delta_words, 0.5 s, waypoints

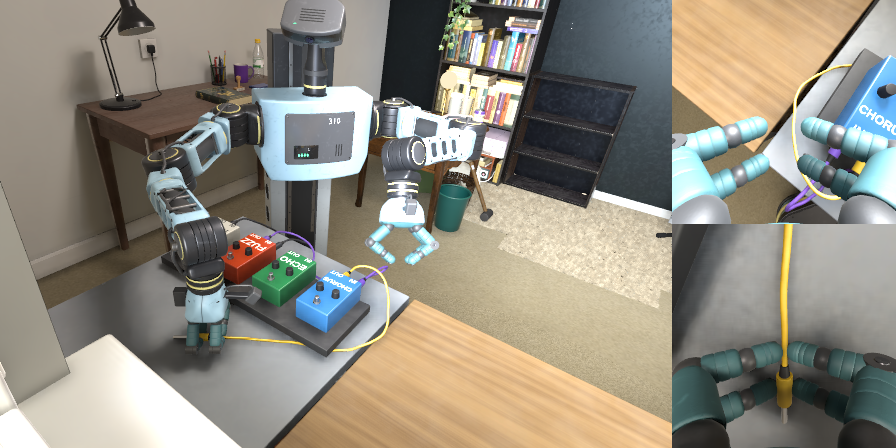R -189 592 562, -1 100 -1, 6 -1 -100, 2, tips 18 -8 108, 19 10 109, -19 14 109, -19 -13 109. L 153 482 672, 1 84 -54, -100 0 -1, 24, tips 19 20 109, 19 -20 109, -19 -20 109, -19 20 109. Base. Camera 1324, 3 50 86, 100 -6 0

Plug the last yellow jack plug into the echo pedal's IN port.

R up 14 near 1 tipaway 1 close 2t500511492i500483486m500483487r500517487 L down 1 near 1 tipaway 0 close 1t500500500i500500500m500500500r500500500 B500500500
